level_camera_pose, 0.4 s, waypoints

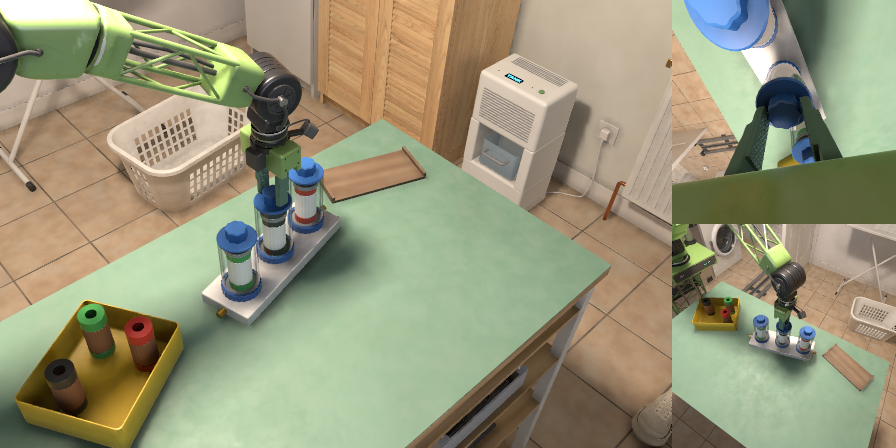R -94 873 975, 0 100 0, 71 0 -70, 41. Base. Camera 1054, 2 69 72, 100 -3 0
R476718494500600500571500430041 B500500500

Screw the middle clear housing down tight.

R476718494500600500575500434048
